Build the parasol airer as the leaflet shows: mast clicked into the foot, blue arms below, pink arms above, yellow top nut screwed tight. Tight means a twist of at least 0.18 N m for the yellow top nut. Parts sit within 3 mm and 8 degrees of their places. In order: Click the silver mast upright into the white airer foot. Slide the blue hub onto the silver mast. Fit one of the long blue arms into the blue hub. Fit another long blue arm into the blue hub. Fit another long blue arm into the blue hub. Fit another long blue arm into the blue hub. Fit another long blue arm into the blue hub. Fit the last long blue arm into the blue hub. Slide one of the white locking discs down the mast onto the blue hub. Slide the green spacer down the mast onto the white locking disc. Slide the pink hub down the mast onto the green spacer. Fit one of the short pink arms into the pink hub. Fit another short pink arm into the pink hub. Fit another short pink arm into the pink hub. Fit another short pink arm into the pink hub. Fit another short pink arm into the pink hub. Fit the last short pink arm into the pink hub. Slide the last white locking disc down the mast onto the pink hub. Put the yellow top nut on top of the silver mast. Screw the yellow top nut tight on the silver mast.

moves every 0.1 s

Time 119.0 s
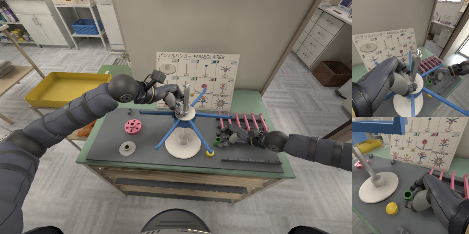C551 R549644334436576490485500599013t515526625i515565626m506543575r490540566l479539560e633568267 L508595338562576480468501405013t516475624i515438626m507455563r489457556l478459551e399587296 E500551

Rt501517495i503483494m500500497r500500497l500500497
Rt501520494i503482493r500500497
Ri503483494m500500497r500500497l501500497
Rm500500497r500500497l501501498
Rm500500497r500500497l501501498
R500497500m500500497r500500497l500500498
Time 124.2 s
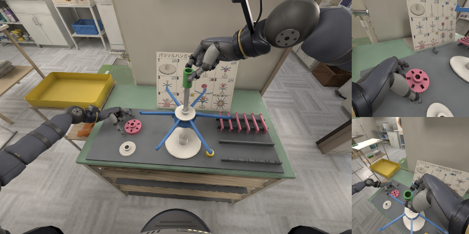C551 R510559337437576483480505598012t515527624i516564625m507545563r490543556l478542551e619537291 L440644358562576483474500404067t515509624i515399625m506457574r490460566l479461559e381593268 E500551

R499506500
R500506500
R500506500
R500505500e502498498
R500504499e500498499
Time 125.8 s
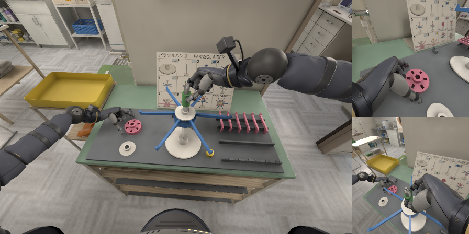C551 R509580337437576483480505598012t515527624i516563625m507545563r490543556l478542551e620546291 L440644358562576483474500404067t515509624i515399625m506457574r490460566l479461559e381593268 E500551

R500521500e501508500
R500514500e501507500
R500509500e501504500
R500505499e500502500
Re500501500
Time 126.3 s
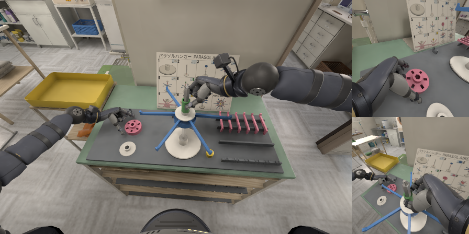C551 R509586337437576484480504598012t516527624i516563625m507545563r490543556l478542551e620549291 L440645358562576483474500404067t515509624i515399625m506457574r490460566l479461559e381593268 E500551

R500501500
hold
L501501500t500495500i500503500
L508509498t500487500i500511500
L514516496t500487500
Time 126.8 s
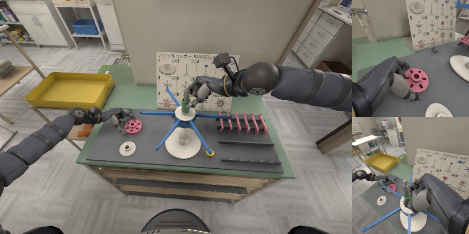C551 R509586337437576484480504598012t516527624i516563625m507545563r490543556l478542551e620549291 L443647357562576483474500404054t515501624i515406626m506457574r490460566l479461559e382594269 E500551

L512514497t500490500
L506509498t500496500i500499500
Lt501489501i501508502m500500498r500500499l500500499
L502502499t501482501i501517503m500500497r500500497l500500497
Lt501480501i501521502m500500497l501500497
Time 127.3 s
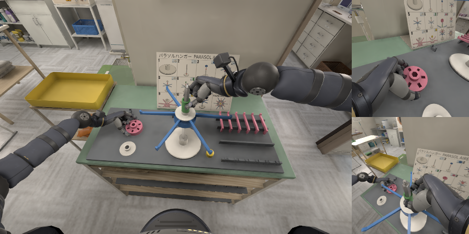C551 R509586337437576484480505598012t516527624i516563625m507545563r490543556l478542551e620549291 L445650357562576483474500404052t515498624i515405626m506457572r490460564l478461558e383596269 E500551

Lt501480500i501522501m500500497r500500497
Lm500500497r500500497l501499498
L501501500m500500497l501500498
Li501520501m500500497r500500497l500500498
L501500500m500500497r500499497l500500498
L501496500
L501489500i501521501m500500497r500499497l500499498
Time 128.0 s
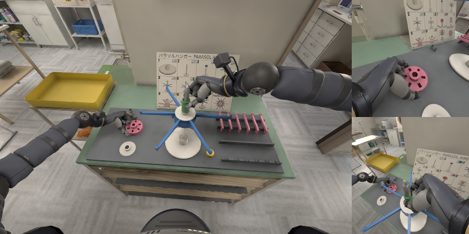C551 R509586337437576484480505598012t516527624i516563625m507545563r490543556l478542551e620549291 L445650357562576483473500404052t515498625i515405626m507457566r490459559l479460553e383596269 E500551

L502479501
L504473501
L504477501m500499498r500499499l500499499
L504485501
L502492501
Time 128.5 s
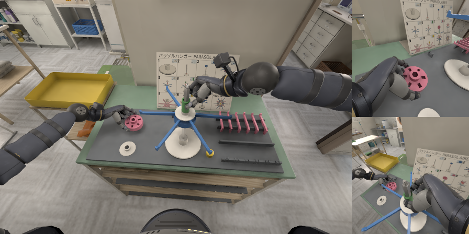C551 R509586337437576484480505598012t516527624i516563625m507545563r490543556l478542551e620549291 L447639357562577483474500404052t515498624i515406626m507456563r490458556l478459552e381592269 E500551

hold
hold
hold
R500500500t501510498i501491498 L503492501
R500499500t501500500i500499500 L506482502
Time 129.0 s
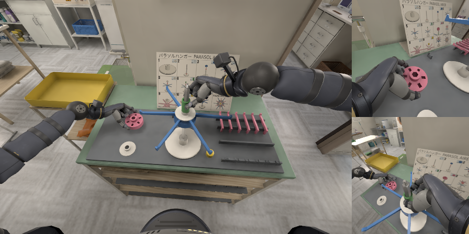C551 R510586337438576483480505598013t516526624i516564625m507545563r490543556l478542551e620549291 L448636357562576483474500404052t515498624i515406626m507456563r490458556l478458551e380591269 E500551

Rt500499500i500502500 L511466503
R501497500t500498500i500503500 L516453504
R508490501t500497500i500504500 L520445504500499500500e496480514
R517483504500501500500t500492500i500508500m500499503r500499502l500499501 L522442503
R528483507500506498500t499493500i499509500m500499506r500500504l501497503e512490483 L524441500
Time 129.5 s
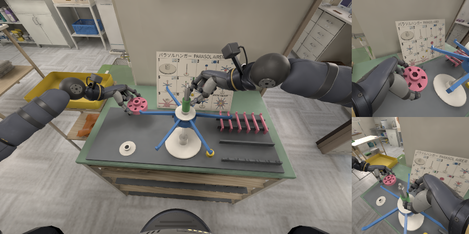C551 R515581338438577484482505598022t516520625i516571625m507544564r490542557l478541551e622547289 L458609359562577484475500403052t515498624i515406626m507456563r490458556l478458551e379582275 E500551

R537489509500512496500r500499504l500499504e514491479 L527442497500500499500
R543503510501518493500m500500506r500497504l500499503e513496479 L528444493
R544515510501523491500i500501500m500500506r500498504l501499506 L529445490500499499500
R544520511500525490500r500498504 L531446488
R544522512499525490500r500500502 L533449485
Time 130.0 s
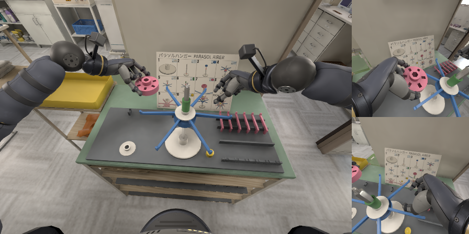C551 R535585345446584505516504599027t515517624i515576625m507543573r490540563l479539558e629546279 L472582356563576485476500403052t515498624i515406626m507456563r490458556l478458551e382574285 E500551

R544524512498525490500r500500502 L535451483
R544526511497525490500r500500502 L536453481
R544527510496524491500r500500502e498502502 L539456478500499499500
R544528510495524492500e497501504 L542462476
R543528510495524492500 L543479475e524485523
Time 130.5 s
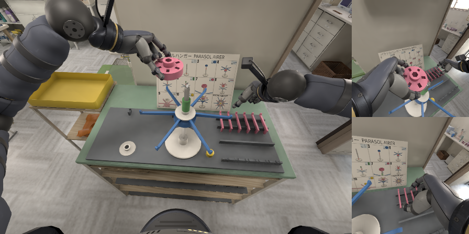C551 R560599351467592519558504581028t515517624i515576625m507544574r490540566l479539559e630548277 L492557345564575485477501403052t515498624i515406626m507456563r490458556l478458551e392564299 E500551

R543528510494524492500 L542497476e524491519
R543529510493524492500 L530508483499499499500
R542531509493524493500 L516512491
R541530509493524494500 L505509497
R541530509492524495500 L501503499
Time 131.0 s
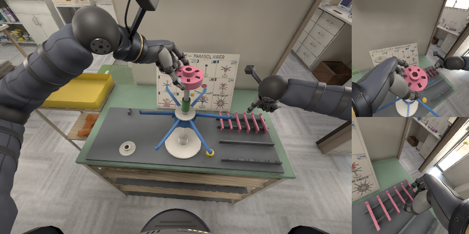C551 R587616357489598517590502543028t515517624i515576625m507544574r490540566l479539559e627552282 L506560337565575485478500402052t515498624i515406626m507456563r490458556l478458551e400563305 E500551

R540531508491524495500
R541532508491524496500e486509519
R539531508491524497500e485508519
R535527507492522498500
R525520505494517498500
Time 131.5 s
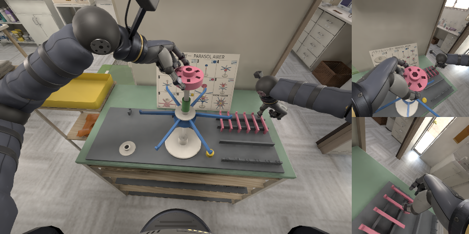C551 R608633361499600502600501501028t515517624i515576625m507544574r490540566l479539559e619557291 L506560337565575485478500402052t515498624i515406626m507456563r490458556l478458551e400563305 E500551

R516512503496511499500
R508506501498505499500
hold
R499500500500500500500
R499499500
hold
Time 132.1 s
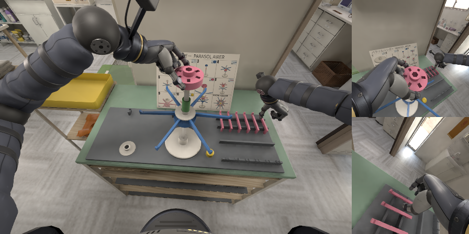C551 R611635361500600500600500494028t515517624i515576625m507544574r490540566l479539559e617559294 L506560337565575485478500402052t515498624i515406626m507456563r490458556l478458551e400563305 E500551

Rt500497501i501505501m499500505
Rt500488502i503514502m499505523
Rt500478500i504522500m498528544
Rt500476498i506521499m499552544
Rt500482497i506515498m499551527
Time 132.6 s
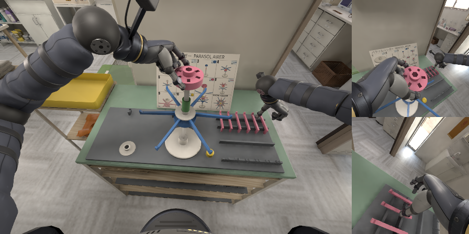C551 R611635361500600500600500494081t515494625i520600626m504579623r490540566l479539559e617559294 L506560337565575485478500402052t515498624i515406626m507456563r490458556l478458551e400563305 E500551

Ri505509498m503538508
Ri502504499m502518501
hold
Rt500504501i500495501m501495500
Rt500511501i500489501m500489499 L499503500
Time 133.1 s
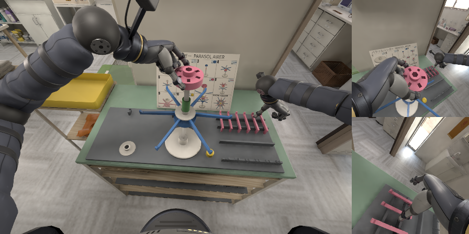C551 R611635361500600500600500494096t515489623i524605625m506604626r490540566l479539559e617559294 L506560337565575485478500402052t515498624i515406626m507456563r490458556l478458551e400563305 E500551

Rt500515501i500487500 L499507500
Rt500513500i500489500m500489500 L500510499
Rt500512500i500488500m500488500 L500510499
Rt500513500i500487500m500488500 L500508500
Rt500514500i500488500m500488500 L500506500
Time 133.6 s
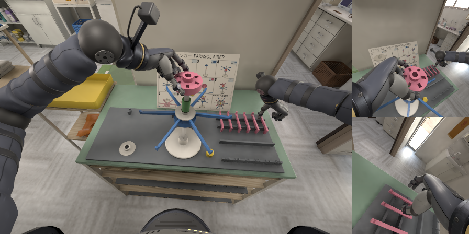C551 R611635361500600500600500494060t515509624i523584625m506585625r490540566l479539559e617559294 L506564337565575485478500402052t515498624i515406626m507456563r490458556l478458551e399566304 E500551

Rt500512500i500488500m500488500 L500505500
Rt500510500i500490500m500488500 L500505500
Rt500503500i500495500m500495500 L500505499
Rt500502500i500496500m500495500 L500505499
Rt500499500i500499500m500499500 L500503500
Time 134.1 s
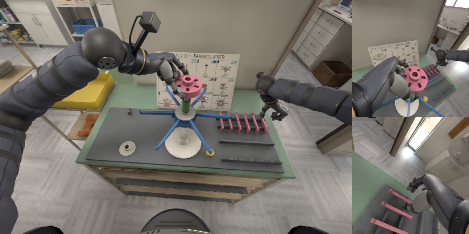C551 R611635361500600500600500494034t515522624i523570625m506571625r490540566l479539559e617559294 L506568337565575485478500402052t515498624i515406626m507456563r490458556l478458551e399568303 E500551

Rt500505499i500497499m500497499r500500499
Rt500503500i500499500m500499500r500501500
Rt500506499i500497499m500497499r500500499
Rt500500501i500501500m500500501r500500501 L499501500
Rt500499500i500501500 L499508500
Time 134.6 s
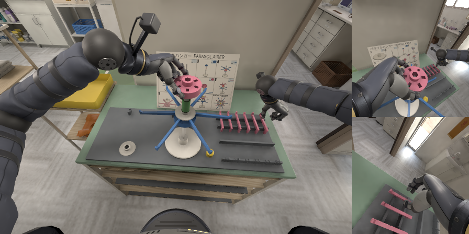C551 R611635361500600500600500494028t515526624i523568625m506569625r490540566l479539559e617559294 L506568337565575485478500402052t515498624i515406626m507456563r490458556l478458551e398568303 E500551

L500515500
L500520500
L500521499
L500517499
L500510500
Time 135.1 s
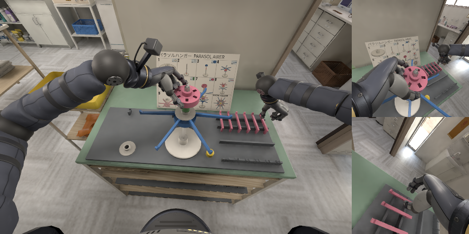C551 R611635361500600500600500494030t515524624i523569625m506569626r490540567l479539559e617559294 L506577337565575485478500402052t515498624i515406626m507456563r490458556l478458551e397574300 E500551

L500504500
hold
L500501500
hold
hold
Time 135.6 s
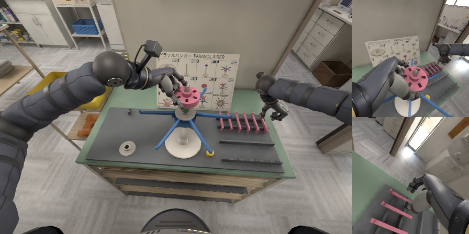C551 R611635361500600500600500494030t515524624i523569625m506569626r490540567l479539559e617559294 L506578337565575485478500403052t515498625i515406626m507456563r490458556l478458551e397574300 E500551

R500508500t500504500i500496500m500494499
R500517500
R500520500t500504500m500495500 L500501500
R500518500t500504500i500496500m500496500
R500514500m500496500
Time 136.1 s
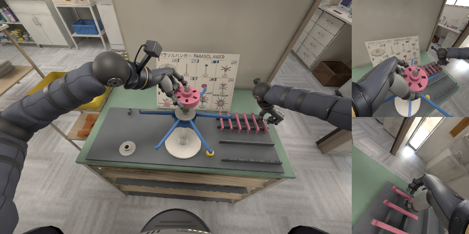C551 R611643361500600500600500494020t515529624i523565625m506563625r490540567l479539559e615563295 L506578337565575485478500402052t516498625i515406626m507456563r490458556l478458551e397574300 E500551

R500509500t500503500i500496500m500495500
R500504500t500503500i500496500m500495500
Rt500504500i500496500m500495500
Ri500496500m500495500
Rt500504500i500496500m500495500
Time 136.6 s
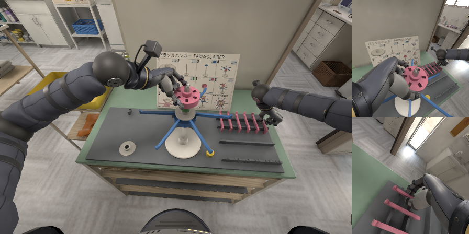C551 R611645361500600500600500494008t516534624i524558625m506555626r490540567l479539559e615564296 L506578337565575485478500402052t516498625i515406626m507456563r490458556l478458551e397574300 E500551

R500500500t500504500i500496500m500495500
Rt500499500i500496500m500500499
Ri500496500
Ri500495500m500501499
Rt500506499i500500499m500497500r500500499
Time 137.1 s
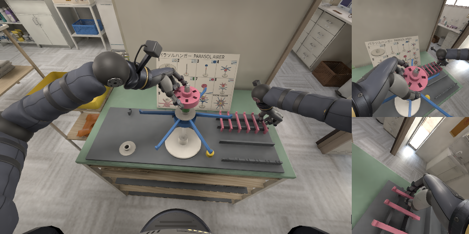C551 R611645361500600500600500494007t515532625i524553626m506555625r490540567l479539559e615564296 L506578337565575485478500402052t516498625i515406626m507456563r490458556l478458551e397574300 E500551

R500498500t501512497i499498499m500494499r500500498l500501498
R500489500t501517495i499497498m499492497r500500497l500500497
R500479500i498494497r500500497
R500474500i498492497m499491496r500500497l501500497e505486497
R500476500r500500497e504486498
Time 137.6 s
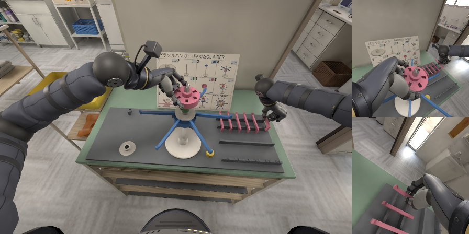C551 R611636362500600500600500494003t516536624i523555625m506554626r490540562l479539556e616561295 L506579337565575485478500402052t516498625i515406626m507456563r490458556l478458551e397574300 E500551

R500485500r500500497l501501498
Rr500500497l500500498
Lt499480499i501522500m500499500r500499499
Ri499493497r500501497l500500498
R499499500500499500500 Lt499485500i500516501
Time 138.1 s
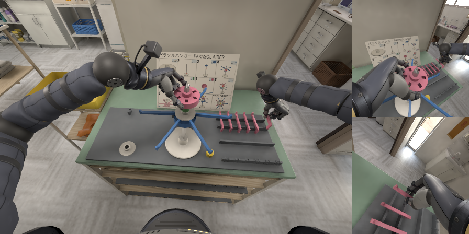C551 R611634361500600500600500494003t516536624i523554625m506553626r491540558l479539553e617559294 L506579337565575485478500402053t515499624i516406626m507455563r490457556l478458551e397574300 E500551

R494495500500497500500 L500500500t500495501i500505501m500501500r500501500
R487489500500494500500r499501499l500501499 L500499500t500500501i500499500m500501500
R476479501500489500500 L500498500t500502500i500498500
R467470502500484500500 L499496500t500503500i500497500
R460465502500482500500m499492495r500501499l500501499 L493491501t500504500i500496500
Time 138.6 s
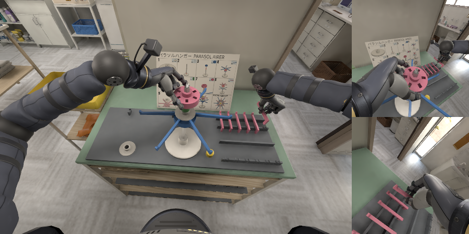C551 R599623362500600500599500514003t516536624i524554625m506553626r490541557l479541552e618555294 L506577337565575485478500403058t515502624i515402626m507456563r490458556l478458551e397574300 E500551

R457464501500481500500e497483505 L484485503t500509499i500494499m500501505r500502503l501502502
R456464501500480500500e494482506 L471484504499501499500t500507499i500496499m500501506r500501506l501503503
R456464501500480500500e493484507 L460489504497502498500m500499507r500501505l500502505
R455464501500480500500e492484507 L452503503494504496500t500501500m500500506
R455464502500480500500e489483509 L448516501493506495500m500500505r500499504l500500503
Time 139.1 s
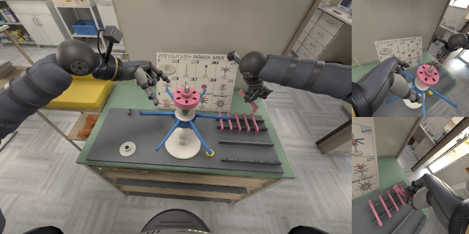C551 R575604363500600500587499549003t515536624i524554625m506553625r490542556l478541551e614546297 L486575339567571478473495404067t515510624i515399625m507456571r490460562l478461556e385571290 E500551

R456465501499481500500e487485510 L446524499492507495500m500501504
R455465501499481501500e486483510 L446525499492507496500l501500502
R454466500500481501500e485484510 L447527498492506496500r500500502
R454466500500481500500e482483511 L449526498492506496500l500500502
R454467499500482500500e480482511 L452526498491507496500r500501501
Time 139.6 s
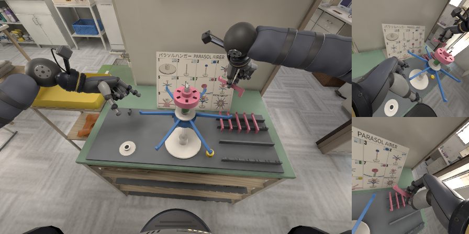C551 R550585363500600500564500577003t515536624i524554625m506553625r490542556l478541551e606537303 L458588337569561460462484409066t515509624i515399625m507457574r490459566l479461559e372573270 E500551

R453467499500482500500 L457525498492507496500l500500501
R451468498500483500500 L468519498494505497500
R450470496500484501500 L480512498496503499500
R449472493500486501500e469483511 L491505499
R447474491500489500500e464482511
